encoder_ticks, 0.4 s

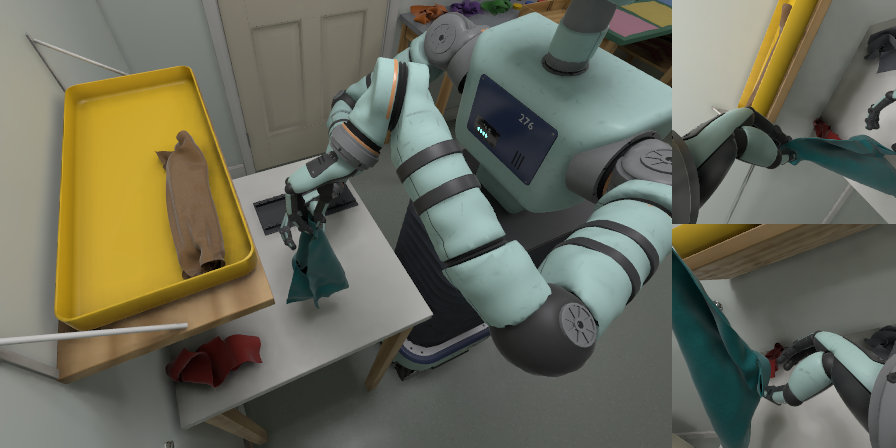R joints 39 37 -44 121 25 -63 133, 507 -11 161, 27 84 -47, 95 -31 1, 35, tips 12 15 104, 18 63 106, 3 63 106. L joints 91 39 -49 108 103 -140 111, 521 61 323, 13 24 -96, -98 18 -9, 0, tips 11 -34 104, 19 -39 105, 4 -42 107. Torso joints 227. Base. Camera 613 335 709, -26 -53 -80, -91 41 3
2495,2471,1552,3425,2333,1328,3567,35,12,15,104,18,63,106,3,63,106,3081,2489,1486,3279,3219,457,3313,0,11,-34,104,19,-39,105,4,-42,107,227,0,0,2048

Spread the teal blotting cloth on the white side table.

2479,2524,1581,3473,2373,1325,3564,35,13,15,104,18,63,106,4,64,105,3081,2489,1486,3279,3219,457,3314,0,15,-54,96,15,-27,98,4,-32,101,228,0,0,2048
